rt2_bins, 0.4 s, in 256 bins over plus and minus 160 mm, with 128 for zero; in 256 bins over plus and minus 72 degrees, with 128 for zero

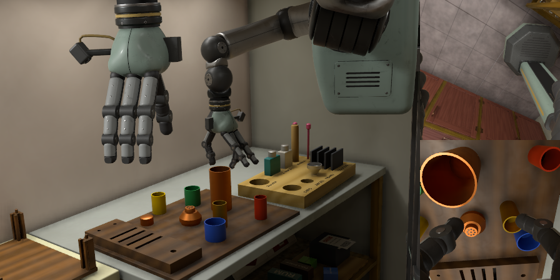R 416 -311 174, -1 4 -100, -89 45 2, 53, tips 0 -37 145, 23 99 132, 0 34 147, -23 103 129. L 334 449 432, 0 0 -100, 0 -100 0, 126, tips 0 76 145, 23 -74 147, 0 -74 147, -23 -74 147. Base. Camera 70 1122 599, 25 -94 -24, -97 -24 -5

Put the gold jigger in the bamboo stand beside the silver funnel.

0 124 181 88 126 129 131 146 128 128 128 128 128 128 128 128 128 128 128 128 128 129 128 128 128 128 0 128 128 128 128 128 128 128 128 128 128 128 128 128 128 128
